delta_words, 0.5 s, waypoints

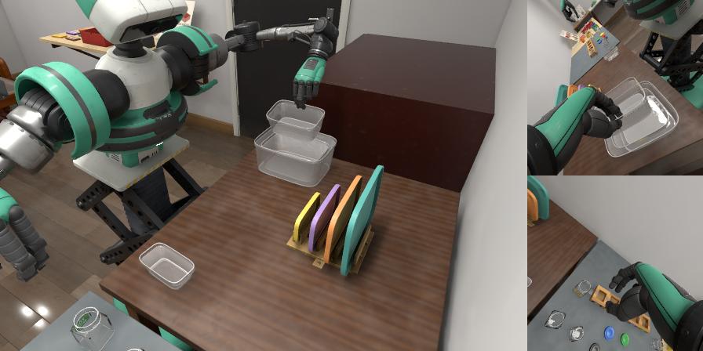R -293 311 265, 1 100 -1, 87 -1 -49, 24, tips 15 27 124, 24 66 125, 6 66 125, -10 40 66, -21 39 59. L 118 414 965, 0 100 0, 51 0 86, 0, tips 14 -41 124, 23 -53 126, 6 -54 125, -10 -43 56, -22 -42 51. Base. Camera 1427, 0 58 81, 100 0 0

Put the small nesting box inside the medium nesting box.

R right 0t500500500i500499500m500500500r500500500l500500500 L left 1 down 80 near 4 tipaway 0 open 1t502481492i498511495m500510495r500500500l500500500 B500500500
